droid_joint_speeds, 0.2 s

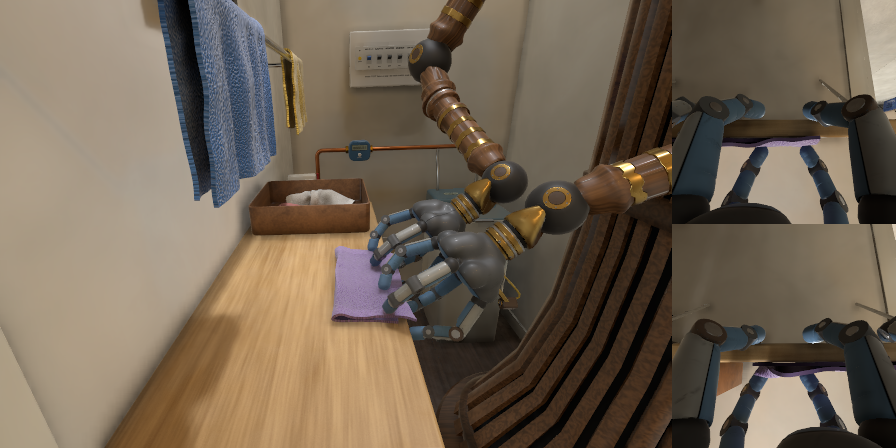R joints 30 37 -144 89 -26 -84 78, 449 -12 858, 80 0 -60, 43 71 57, 73, tips 0 -46 179, 46 0 179, 0 46 179, -46 0 179. L joints 1 -33 -13 96 -50 -16 4, 441 145 858, 80 0 -60, -43 71 -56, 73, tips 0 47 179, 47 0 179, 0 -46 179, -47 0 179. Torso joints 667. Base. Camera 534 632 1202, 3 -93 -36, -100 -2 -3

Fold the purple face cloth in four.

[0.00, 0.01, 0.03, -0.01, 0.01, 0.03, -0.01, 0.61, 0.000, -0.008, 0.000, 0.006, 0.000, 0.000, 0.000, 0.000, 0.000, -0.005, 0.000, 0.002, -0.01, 0.02, 0.00, -0.01, 0.01, 0.00, 0.00, 0.61, 0.000, 0.008, 0.000, 0.000, 0.000, 0.000, 0.000, 0.000, 0.000, 0.000, 0.000, 0.000, 0.000, 0.000, 0.000, 0.00]
